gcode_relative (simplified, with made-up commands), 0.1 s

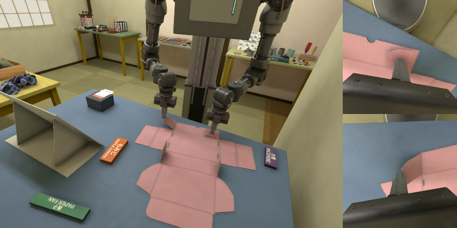R 249 -185 56, 5 -4 -100, 10 99 -3, 0. L 278 85 21, 6 -6 -100, 9 99 -6, 0. Base. Camera 1018 -50 586, -83 -10 -55, -16 99 6

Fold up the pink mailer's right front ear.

T1 G91 G1 X0.4 Y8.0 Z5.2
